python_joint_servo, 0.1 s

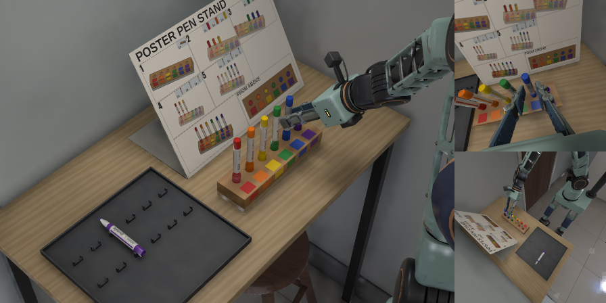R joints 63 26 18 120 -97 -25 55, 501 -307 119, 71 0 -71, 0 -100 0, 28. Torso joints 296. Camera -75 555 1067, 46 -52 -72, -75 -67 0
arm.servo_j([1.106, 0.449, 0.306, 2.096, -1.696, -0.442, 0.968])
arm.gripper.move(0.028)
torso.move(0.296)

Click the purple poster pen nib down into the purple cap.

arm.servo_j([1.118, 0.430, 0.298, 2.115, -1.702, -0.458, 0.965])
